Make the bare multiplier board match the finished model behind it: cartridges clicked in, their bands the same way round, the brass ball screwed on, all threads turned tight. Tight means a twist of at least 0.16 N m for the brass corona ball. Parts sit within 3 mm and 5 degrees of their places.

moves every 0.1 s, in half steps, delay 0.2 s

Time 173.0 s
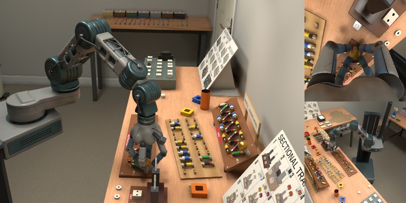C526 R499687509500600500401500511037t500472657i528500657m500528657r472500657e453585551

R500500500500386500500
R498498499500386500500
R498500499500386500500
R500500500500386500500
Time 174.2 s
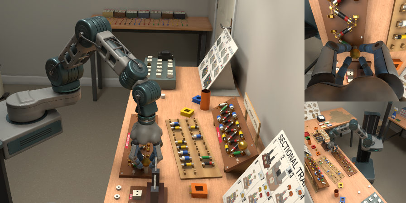C526 R500687509500600500576500435039t500471658i529500657m500529657r471500658e454583550

R499500502500386500500
R500498500500386500500
R500498500500386500500t500506500i496500501m500496501r505500500
R500500500500386500500
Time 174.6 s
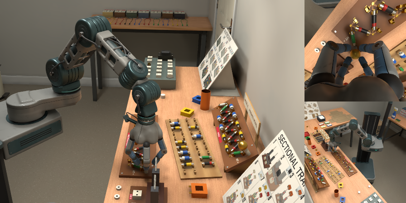C526 R499687510500600500599500514039t500471658i529500657m500529657r471500658e454583549

R500500500500394500500t500506500i496500500m500495500r506500500
R500500500500432500500t500504500i494500500m500494500r505500500
R502500501500482500500t500506497i491500496m500491496r508500496
R500500500500544500500t500513493i480500490m500480490r519500490
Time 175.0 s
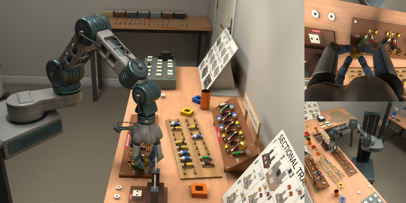C526 R499687509500600500557500582030t500476658i525500658m500525658r475500658e454582549

R500500500500590500500t500520488i471500482m500470482r529500482
R500498500500612500500t500518490i474500485m500473484r526500485
R500498500500614500500t500519490i472500483m500471483r528500483
R500498500500614500500e497508508
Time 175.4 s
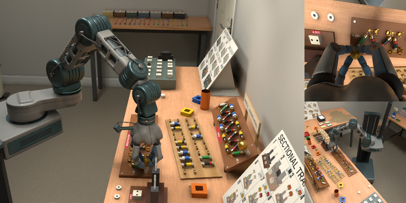C526 R499687509500600501574500568026t500478657i522500657m500523657r478500657e454582548

R500498500499616502500
R500498500499616502500
R501498498500614500500
R501496498500614500500
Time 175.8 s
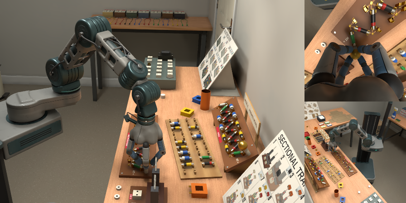C526 R499687510500600500599500489025t500478657i522500657m500523657r478500657e454583550

R501498498500614500500
R501498498500614500500
R501496498500614500500
R501498498500616500500
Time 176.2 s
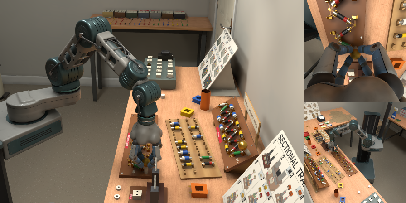C526 R499687510500600500558500418025t500478657i522500657m500523657r478500657e454584550

R501498498500616500500
R501496498500614500500
R501496498500614500500
R501496498500614500500
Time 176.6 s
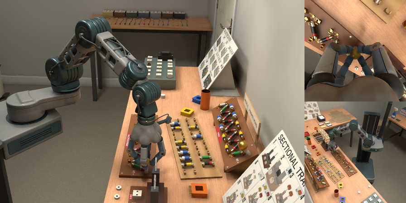C526 R499687510500600500476500403025t500478657i522500657m500523657r478500657e453584550

R501496498500614500500e496506505
R498496499500616500500
R498496499500616500500
R498498499500616500500
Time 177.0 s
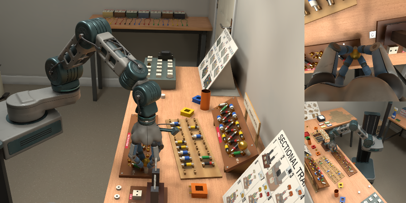C526 R500687510500600500412500453025t500478657i522500657m500523657r478500657e453585551

R500498500500610500500
R500498500500570500500
R500498500500528500500
Rm500470482r529500483
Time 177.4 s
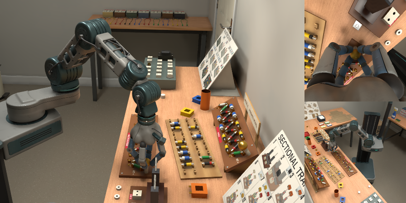C526 R500687509500600500405500532025t500479656i522500657m500523657r478500657e453586551

hold
Rt500514493i479500488m500477487r522500488
Rt500505498i492500497m500492497r508500497
Rt500499500i501500500m500501500r499500500
Rt500497500i503500500m500503500r497500500
Rt500495500i505500500m500505500r495500500
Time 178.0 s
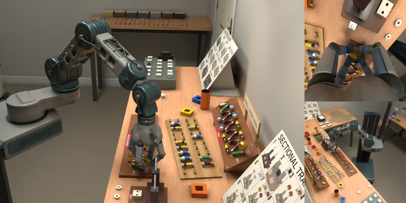C526 R500687509500600500409500543027t500478657i523500657m500524657r477500657e453586551

Rt500488500i511500500m500510499r489500500
R499500502m500509500
Rt500493501i507500500m500506500r494500500
Rm500502500r498500500
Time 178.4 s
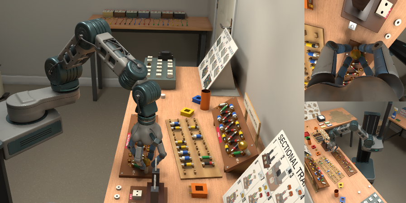C526 R500687509500600500410500544042t500470657i530500657m500531657r470500657e453586551

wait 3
R500498500
R500492500
R500482500
R498468499
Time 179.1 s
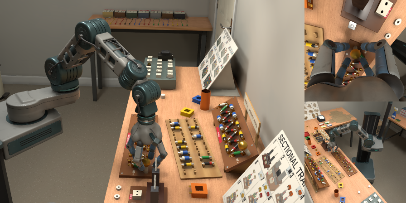C526 R500687510500600500410500544050t500465658i535500657m500535657r466500657e453586551

R500458500
R500470500
hold
hold
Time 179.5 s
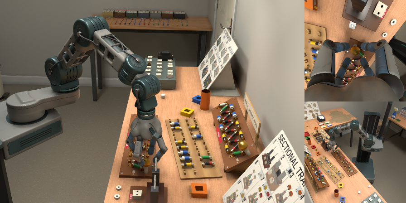C526 R499681509501600500410500544050t500465658i535500657m500535657r466500657e451583553

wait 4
R500502500
hold
hold
hold
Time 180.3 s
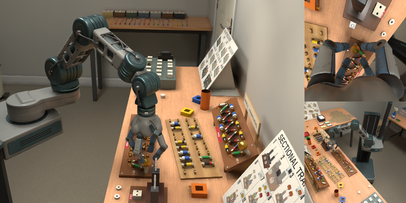C526 R499680509500600500410500544050t500465658i535500657m500535657r466500657e451583553

R500482500t500511500i489500500m500489500r510500500
R506462502498494496500t500505498i493500498m500493498r507500498
R531440509492480484500t500504500i497500500m500497500r504500500
R562430516485464468500t500504500i496500500m500496500r504500500
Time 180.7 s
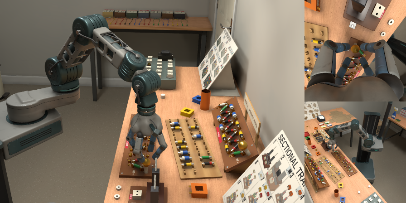C526 R500677509501600500410501543041t500470658i531500657m500531657r470500657e451582553

R595444522475446455500t500503501i498500501m500497501
R620466526467434451500t500504500i497500501
R640486529465424467500t500503499i496500499m500496499r504500499
R650506529464418487500t500511495i484500493m500484493r516500493e564548497
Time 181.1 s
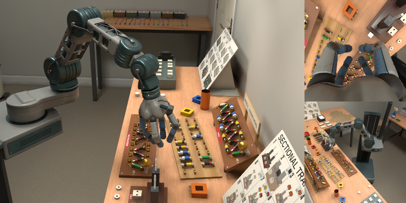C526 R516665513527596490405528511032t500475658i526500657m500526657r474500657e445577560

R649536528472416490500t500504499i495500498m500494498r505500498
R633564526482418484500t500508496i487500494m500487494r513500494
R596590514487432477500t500494503i507500504m500508504r492500504
R559604509493448477500
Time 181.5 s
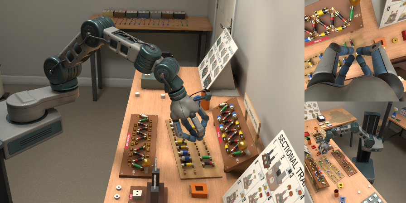C526 R547669519545589493421535450016t500482655i517500654m500516654r484500654e457586559

R528584507496466482500
R510556500496482489500
R501528498497492495500
hold
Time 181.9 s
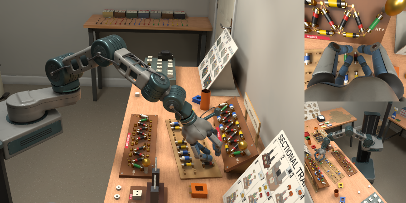C526 R559686521556583505447540425027t500477657i523500657m500523657r477500657e466599548

R498502499
hold
R500502500
R497514500
